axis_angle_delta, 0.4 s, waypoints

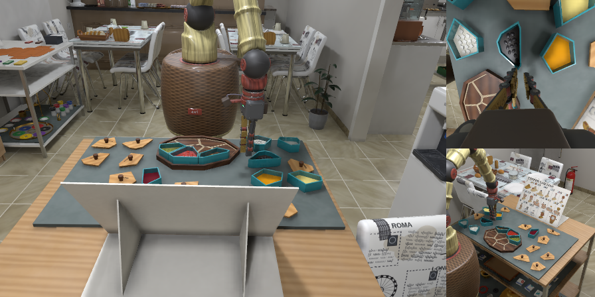R 571 230 90, 0 -1 -100, 97 26 -1, 15. Base. Camera 1496 195 599, -87 -4 -48, -7 100 3

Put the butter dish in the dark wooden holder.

position: 4.0 14.3 -0.1; rotation: 0.01 0.00 -1.00 28.6
base: 0.0 0.0 0.0
